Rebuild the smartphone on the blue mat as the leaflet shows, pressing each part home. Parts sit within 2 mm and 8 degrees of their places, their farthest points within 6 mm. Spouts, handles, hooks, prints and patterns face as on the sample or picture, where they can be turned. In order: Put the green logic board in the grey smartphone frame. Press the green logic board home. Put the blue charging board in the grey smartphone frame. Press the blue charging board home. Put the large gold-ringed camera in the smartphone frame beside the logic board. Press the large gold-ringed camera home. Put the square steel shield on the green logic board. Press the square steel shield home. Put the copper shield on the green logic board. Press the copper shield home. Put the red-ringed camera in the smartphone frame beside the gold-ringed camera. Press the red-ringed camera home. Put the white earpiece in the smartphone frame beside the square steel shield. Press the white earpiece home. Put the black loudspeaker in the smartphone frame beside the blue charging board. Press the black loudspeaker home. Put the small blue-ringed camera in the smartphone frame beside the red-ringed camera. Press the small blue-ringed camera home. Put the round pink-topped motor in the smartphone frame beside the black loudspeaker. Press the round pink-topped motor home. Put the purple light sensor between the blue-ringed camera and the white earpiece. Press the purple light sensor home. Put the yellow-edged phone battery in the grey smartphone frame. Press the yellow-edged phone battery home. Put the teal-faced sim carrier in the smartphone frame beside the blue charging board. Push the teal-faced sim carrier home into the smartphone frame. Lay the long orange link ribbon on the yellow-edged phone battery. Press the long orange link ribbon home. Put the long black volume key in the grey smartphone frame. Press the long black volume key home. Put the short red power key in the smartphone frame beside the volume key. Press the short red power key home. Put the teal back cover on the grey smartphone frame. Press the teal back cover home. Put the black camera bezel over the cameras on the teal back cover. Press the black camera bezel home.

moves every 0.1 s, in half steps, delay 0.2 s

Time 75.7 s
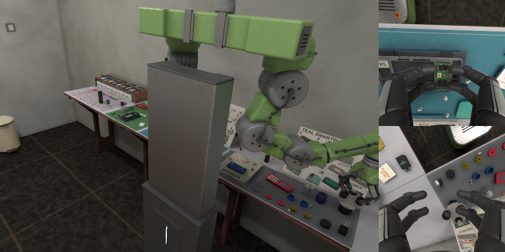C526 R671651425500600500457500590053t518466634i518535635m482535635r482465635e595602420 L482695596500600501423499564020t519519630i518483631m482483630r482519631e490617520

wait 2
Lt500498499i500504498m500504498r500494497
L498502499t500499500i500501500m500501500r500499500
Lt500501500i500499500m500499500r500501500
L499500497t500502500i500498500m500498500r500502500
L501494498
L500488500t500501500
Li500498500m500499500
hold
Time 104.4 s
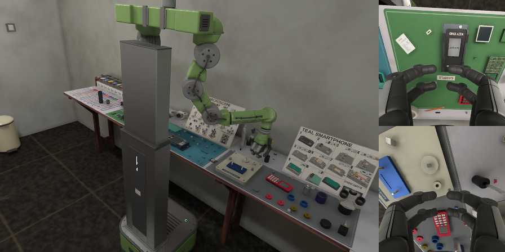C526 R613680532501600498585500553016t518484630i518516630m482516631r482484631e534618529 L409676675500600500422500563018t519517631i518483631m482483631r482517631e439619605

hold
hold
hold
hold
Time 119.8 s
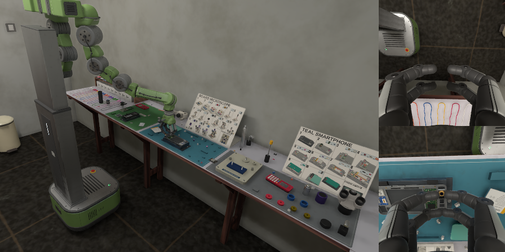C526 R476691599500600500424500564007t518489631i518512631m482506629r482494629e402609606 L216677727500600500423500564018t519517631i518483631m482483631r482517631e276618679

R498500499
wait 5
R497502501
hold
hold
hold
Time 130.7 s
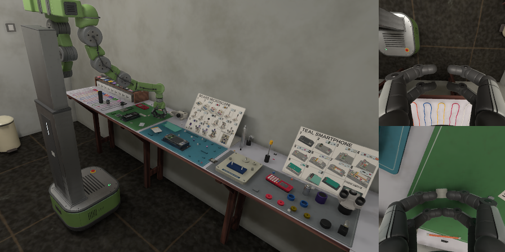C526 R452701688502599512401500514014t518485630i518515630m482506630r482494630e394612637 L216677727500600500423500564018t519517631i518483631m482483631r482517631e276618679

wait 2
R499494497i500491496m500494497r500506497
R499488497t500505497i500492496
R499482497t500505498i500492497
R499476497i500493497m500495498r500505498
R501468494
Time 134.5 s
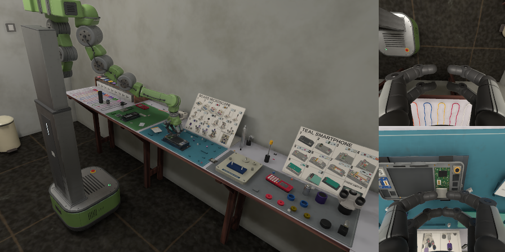C526 R488692602508599509423500563014t518486631i518515631m482506630r482494630e409606604 L216677727500600500423500564018t519517631i518483631m482483631r482517631e276618679

R499500502492502507500
R499500502
R497502501
R498504499
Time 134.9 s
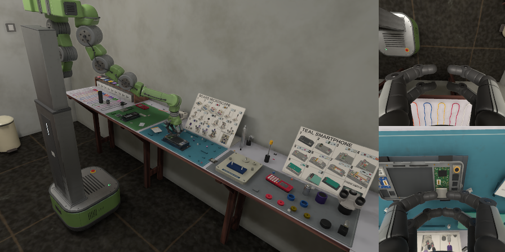C526 R488692602506600507423500564014t518486631i518515631m482506630r482494630e411605605 L216677727500600500423500564018t519517631i518483631m482483631r482517631e276618679

R498506499
R500504500
R500502500
hold
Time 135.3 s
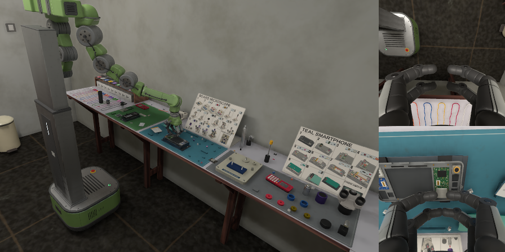C526 R488694602505600506423500564014t518486631i518515631m482506630r482494630e412605605 L216677727500600500423500564018t519517631i518483631m482483631r482517631e276618679

R496500498
hold
R498500499
hold
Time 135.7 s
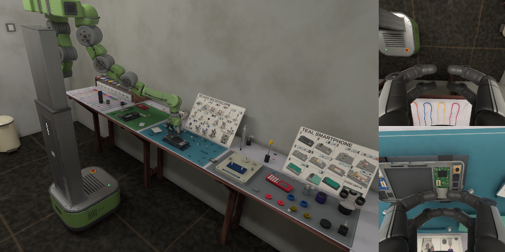C526 R488694602505600506423500564014t518486631i518516631m482506630r482494630e412605605 L216677727500600500423500564018t519517631i518483631m482483631r482517631e276618679

hold
Rt500502499i500497499m500498499r500502499
R498502499t500501500i500499500m500499500r500501500
Rt500499500i500501500m500501500r500499500
R497500501t500498500i500502500m500502500r500498500
R497496501t500497500i500503500m500502499r500498499
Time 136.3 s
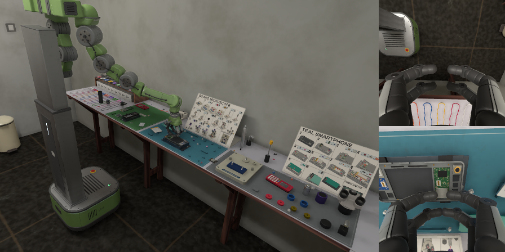C526 R488694602505600506423500564014t518486631i518516631m482507631r482493631e412604605 L216677727500600500423500564018t519517631i518483631m482483631r482517631e276618679

R498492499t500496500i500504500m500503500r500497500
Rt500496500m500509500r500491500
Rt500499500i500501500
Ri500498499
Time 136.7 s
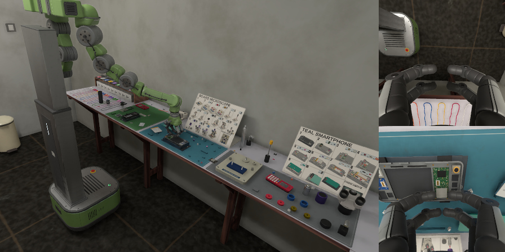C526 R487693602505600506423500564021t518482631i518519631m482509630r482491630e412605605 L216677727500600500423500564018t519517631i518483631m482483631r482517631e276618679

Rt500502499
R500498500499500502500t500506499i500497499m500497500r500503500
R500498500495500504500t500507500i500495500m500495500r500505500
R500498500492500507500t500505500
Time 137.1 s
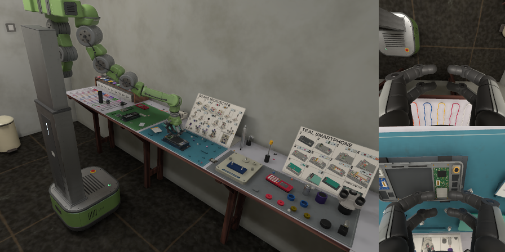C526 R488693602505600506423500564020t518482630i518518630m482517630r482483630e412605605 L216677727500600500423500564018t519517631i518483631m482483631r482517631e276618679

Rt500503500i500496500m500495500r500505500
Rt500503500i500495500m500495500r500505500
Ri500495500m500495500r500505500
Rt500503500m500495500r500505500
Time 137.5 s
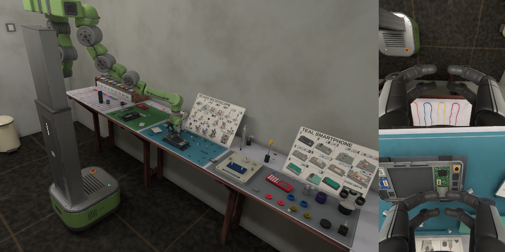C526 R488693602502600502423500564009t518489630i518513630m482511630r482489630e415603606 L216677727500600500423500564018t519517631i518483631m482483631r482517631e276618679

Rt500504500i500495500m500495500r500505500
R498500499t500504500i500495500
R498502499t500504500i500495500
R497506501t500501499i500498499m500496498r500504498
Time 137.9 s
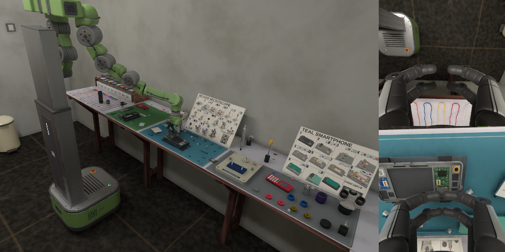C526 R488693602502600502423500564000t518493631i518508630m482507631r482493631e415603606 L216677727500600500423500564018t519517631i518483631m482483631r482517631e276618679

R496516500t500502498i500497498m500494497r500506497
R493526501t500504496i500493495m500490494r500510494
R491524500t500507496i500488494m500486491r500514491
R491522500t500507497i500488495m500486491r500514491
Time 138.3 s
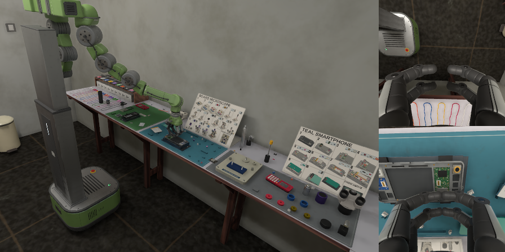C526 R488694602502600502423500564000t518494629i518507629m482506631r482494631e415603606 L216677727500600500423500564018t519517631i518483631m482483631r482517631e276618679

R494522499501500503500
hold
hold
R491492500t500506498i500489496
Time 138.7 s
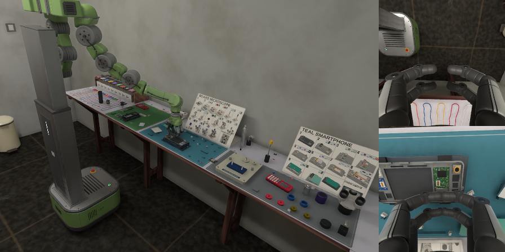C526 R488695602502600501423501564000t518495628i518506628m482506631r482494631e417602606 L215677727500600500423500564018t519517631i518483631m482483631r482517631e276618679

R484466496t500502500i500494498m500492494r500508494
R463448485t500494501i500504500m500503498r500497498
R432446475t500489501i500511501m500510499r500490499
R403452469500500500500t500490501m500511500r500489500e398524496
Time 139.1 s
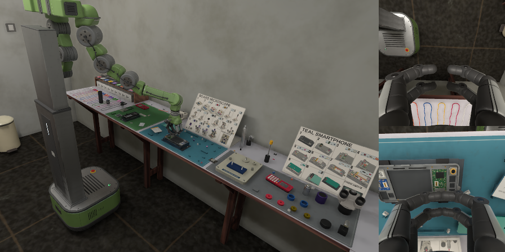C526 R486691602501600501423500564000t518494630i518506629m482506631r482494631e413604606 L216676727500600500423500564018t519517631i518483631m482483631r482517631e276618679

R394454464499500502500
R395462463498500504500i500504501
R402470466
R420480471
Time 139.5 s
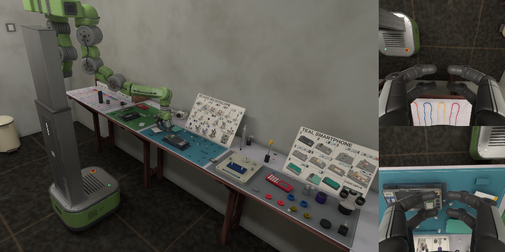C526 R467681595502600501423500564016t518484631i518516630m482516630r482484630e394609605 L216677727500600500423500564018t519517631i518483631m482483631r482517631e276618679

R433486476
R451490481
R465492488499500502500
R483494493
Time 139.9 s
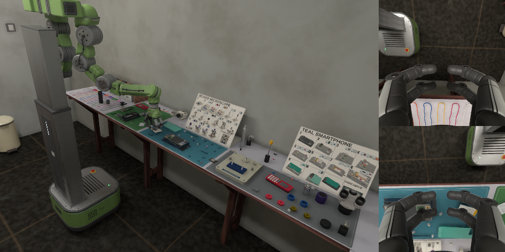C526 R452677590501600501423500564017t518483631i518517631m482517630r482483630e377610606 L216677727500600500423500564018t519517631i518483631m482483631r482517631e276618679

R492498498
hold
hold
hold
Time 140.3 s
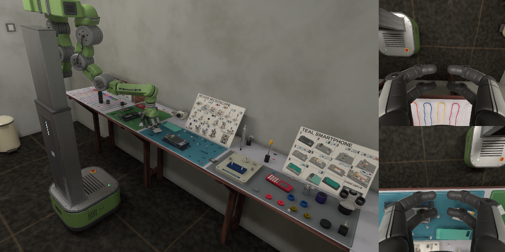C526 R448676589500600500423500564017t518483631i518517631m482517630r482483630e374610606 L216677727500600500423500564018t519517631i518483631m482483631r482517631e276618679

hold
R500502500
hold
hold
hold
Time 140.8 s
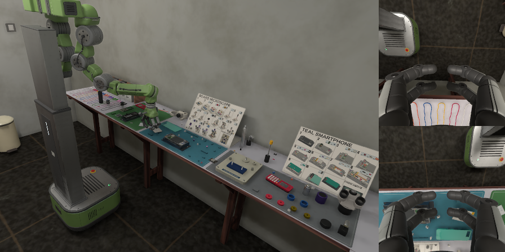C526 R449677589500600500423500564017t518483631i518517631m482517630r482483630e374610606 L216677727500600500423500564018t519517631i518483631m482483631r482517631e276618679

B496502500
B485507500
B470514501
B459519501
B456521501
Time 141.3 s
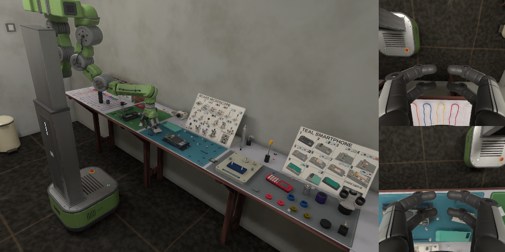C526 R446677588500600500423500564017t518483631i518517631m482517630r482483630e372610605 L214676726499600500423500564018t519517631i518483631m482483631r482517631e274618678

B461518501
B474512501
hold
hold
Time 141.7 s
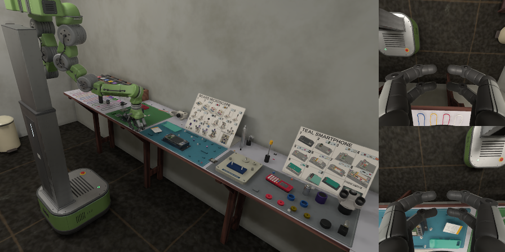C526 R426676579501600501423500564017t518483631i518517631m482517630r482483630e354610598 L193677716501600500423500564018t519517631i518483631m482483631r482517631e257618671

R520512509498500504500
hold
hold
hold
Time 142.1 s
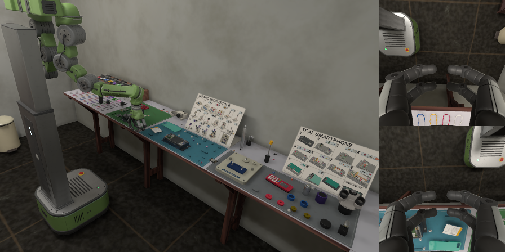C526 R429677580499600500423500564017t518483631i518517631m482517630r482483630e353611597 L196676718500600500423500564018t519517631i518483631m482483631r482517631e255618669

hold
hold
R505502503
hold
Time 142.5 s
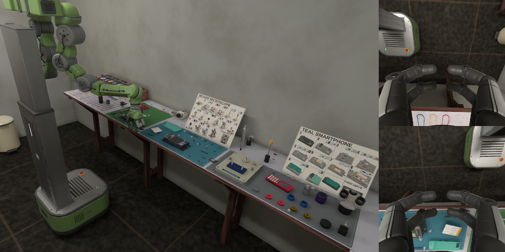C526 R426676579500600500423500564017t518483631i518517631m482517630r482483630e352610597 L193677716500600500423500564018t519517631i518483631m482483631r482517631e255618670

Lt500501500i500499500m500499500r500501500
L519496508
L538496518500504500500
L562500528501522498500
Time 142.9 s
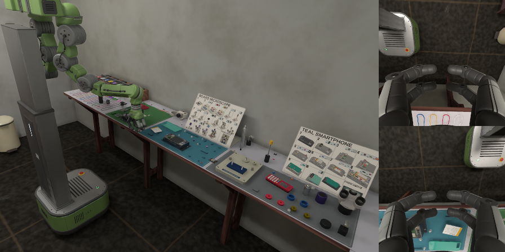C526 R428677580500600500423500564017t518483631i518517631m482517630r482483630e353610597 L195676717500600500423500564018t519517631i518483631m482482631r482517631e255618670

L580502538502544496500
L586502539502562496500
L584502538504574497500
L575502533503580495500
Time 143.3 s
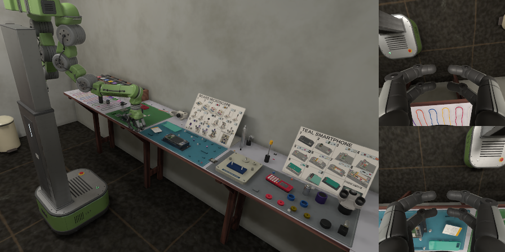C526 R427677579500600500423500564017t518483631i518517631m482517630r482483630e353610597 L208676724501600500438500578020t519518631i518482631m482482631r482518631e259618667

L569502532503580495500
L562502528501580494500
L558502526501580494500
L558502526499580493500
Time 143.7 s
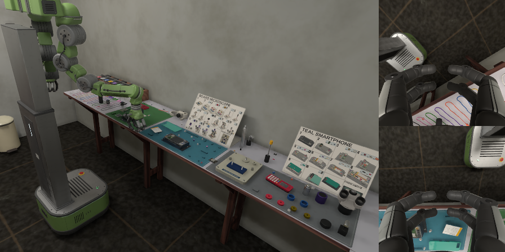C526 R428677579500600500423500564017t518483631i518517631m482517630r482483630e353610597 L224677731503600500489500599020t519518631i518482631m482482631r482518631e261617665

L558502524499578493500
L558502524498580495500
L556502523498580495500
L556500523498580495500
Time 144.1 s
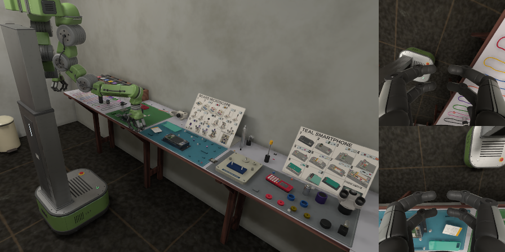C526 R427677579500600500423500564017t518483631i518517631m482517630r482483630e353610597 L236677736506600496544501590020t519518631i518482631m482482631r482518631e261616667

L555502520497578496500
L557502521497580496500
L558502519496580495500
L560502518497580496500
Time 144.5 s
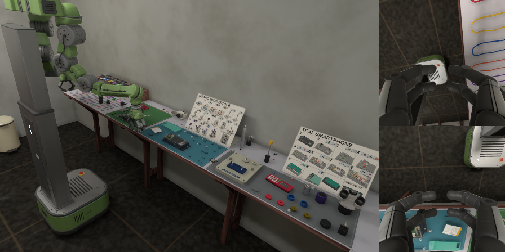C526 R428677579500600500423500564017t518483631i518517631m482517630r482483630e353610597 L248678741505599490586501552020t519518631i518482631m482482631r482518631e260615671

L562504515496578498500
L565506510496580498500
L569506507496580500500
L573508498496580500500
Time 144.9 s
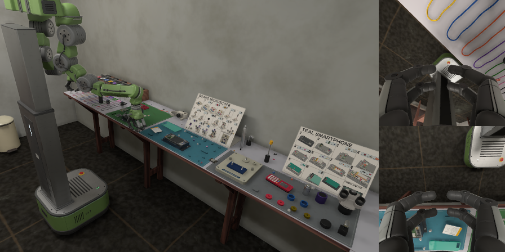C526 R428677580500600500423500564017t518483631i518517631m482517630r482483630e353610597 L261679744499599486600501497020t519518631i518482631m482482631r482518631e261613676

L579508492496578500500
L587512476497576501500
L596514460497572501500
L601518443498550499500
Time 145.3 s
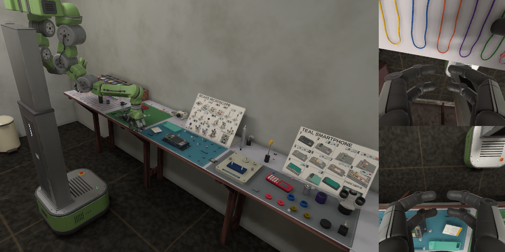C526 R428677580500600500423500564017t518483631i518517631m482517630r482483630e353610597 L276681744490598485583500444020t519518631i518482631m482482631r482518631e265612678

L602518432
L599516428
L594512430
L581518441
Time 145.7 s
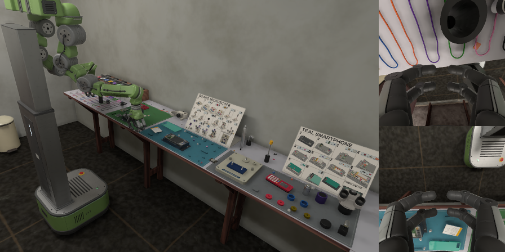C526 R428677579500600500423500564017t518483631i518517631m482517630r482483630e353610597 L297684732485598488562500422020t519518631i518482631m482482631r482518631e267612674

L562528451
L539538469
L518540483
L506532494
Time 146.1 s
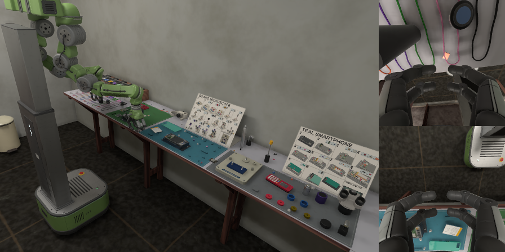C526 R428677579500600500423500564017t518483631i518517631m482517630r482483630e353610597 L313689721485598488563500422020t519518631i518482631m482482631r482518631e270614673

L498518499
L497508501
L496504500500500500500
hold
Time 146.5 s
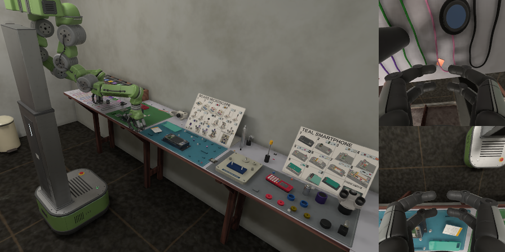C526 R428677579500600500423500564017t518483631i518517631m482517630r482483630e353610597 L315695720486598488563500422020t519518631i518482631m482482631r482518631e271616674

L498500499
hold
L498500499
hold
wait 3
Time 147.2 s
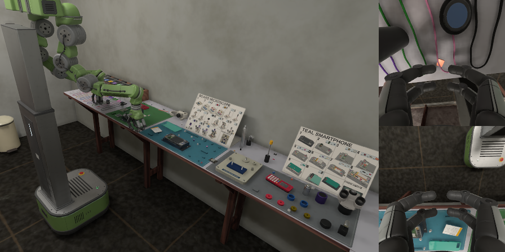C526 R428677579500600500423500564017t518483631i518517631m482517630r482483630e353610597 L315695720485598488563500422020t519518631i518482631m482482631r482518631e271616674

hold
L496502500
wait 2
L498500499
hold
L498502499
L496508500
L492516498500498500500
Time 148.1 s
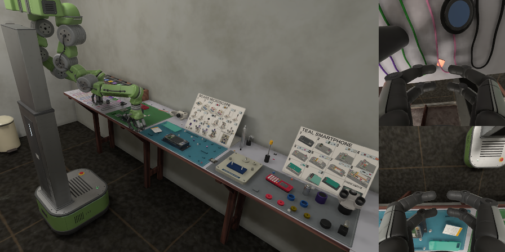C526 R428677579500600500423500564017t518483631i518517631m482517630r482483630e353610597 L314696720485598488563500422020t519518631i518482631m482482631r482518631e271617674

L492522498
L494524499
L496520500
L496512500
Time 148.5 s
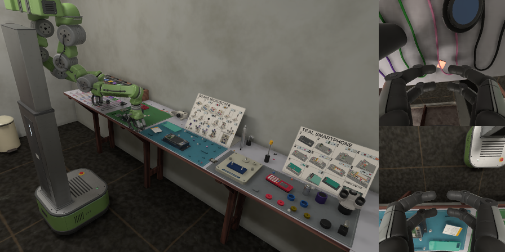C526 R428677579500600500423500564017t518483631i518517631m482517630r482483630e353610597 L314699720485598488564500423020t519518631i518482631m482482631r482518631e271617674

L498504499501500498500
L498502499
Lt500501500
hold
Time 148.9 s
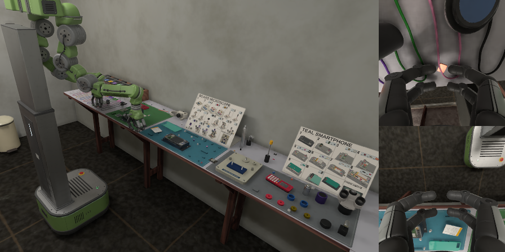C526 R428677579500600500423500564017t518483631i518517631m482517630r482483630e353610597 L313702720486598488564500423019t519518630i518482630m482482631r482518631e271618674

Lt500497500i500503500m500503500r500497500
Lt500495501i500504501m500505500r500495500
L496500498i500504501
Li500504501m500505500r500495500
Lt500497500i500505500m500505500r500495500
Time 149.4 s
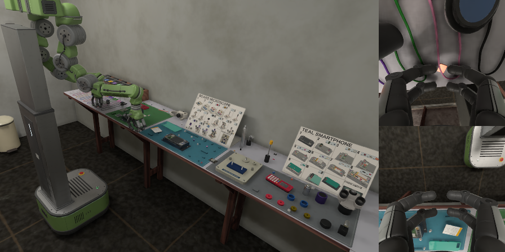C526 R428677579500600500423500564017t518483631i518517631m482517630r482483630e353610597 L313702720486598488564500423015t519515630i518484630m482484631r482516631e271618674

Lt500497500i500505500m500505500r500495500
Lt500502500i500501500m500505500r500495500
Lm500505500r500495500
Lm500505500r500495500
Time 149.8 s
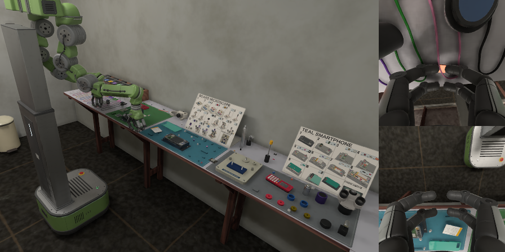C526 R428677579500600500423500564017t518483631i518517631m482517630r482483630e353610597 L313702720486598488564500423009t519512631i518487631m482489631r482510631e271618674

Lt500497499i500504498m500502498r500498498
Lt500494498i500507497m500505496r500495496
Lm500504496r500496496
hold
